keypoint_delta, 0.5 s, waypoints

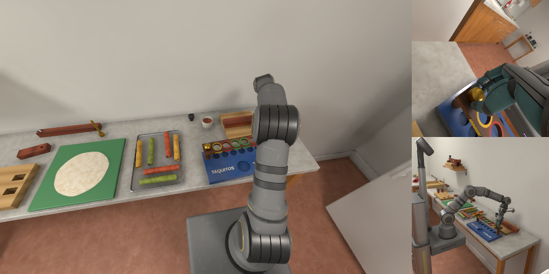R 281 524 454, 0 100 0, 51 0 -86, 17, tips 6 24 103, 19 54 105, 3 54 105. Base. Head -10 50. Camera 630, 0 77 64, 100 0 0

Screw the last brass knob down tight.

R499499500510501487491501511t515530486i497483493m501488495 B500500500 E500500
